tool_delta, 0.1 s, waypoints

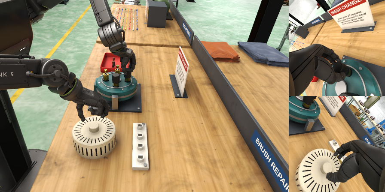R -131 436 514, 0 100 0, 91 0 41, 46, tips 12 10 104, 20 68 105, 6 69 105, -9 33 56, -18 32 50. L -40 419 799, 0 100 0, -51 0 -86, 23, tips 13 -21 104, 20 -56 105, 5 -56 104, -8 -34 54, -18 -33 48. Base. Camera 1435, 4 56 83, 100 -7 0

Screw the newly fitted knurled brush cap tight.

R501501500499501499500t500500500i500500500m500500500r500500500l500500500 L499500500500500596485t501477492i499511497m500512496r500500497l501500498 B500500500
